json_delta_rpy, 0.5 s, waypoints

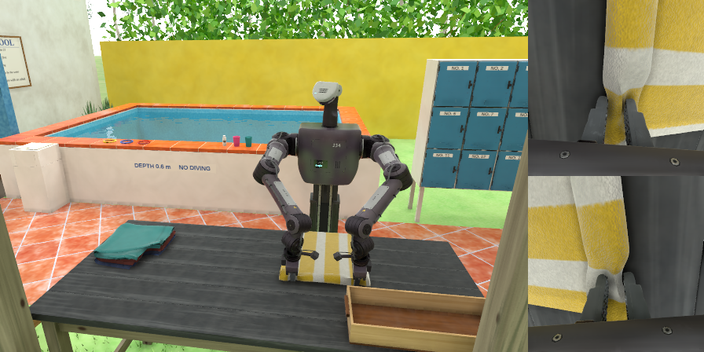R 515 -126 23, -29 0 -96, 96 1 -29, 17. L 508 128 23, -29 0 -96, -96 0 29, 18. Base. Camera 1750 -44 898, -93 -15 -34, -16 99 -1

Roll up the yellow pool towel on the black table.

{"right": {"position": {"x": -2.1, "y": -1.0, "z": -3.4}, "rotation": {"roll": -0.1, "pitch": 0.2, "yaw": -0.4}, "grip": 0.08}, "left": {"position": {"x": -2.1, "y": 0.4, "z": -2.6}, "rotation": {"roll": -0.1, "pitch": 0.2, "yaw": 0.0}, "grip": 0.09}}
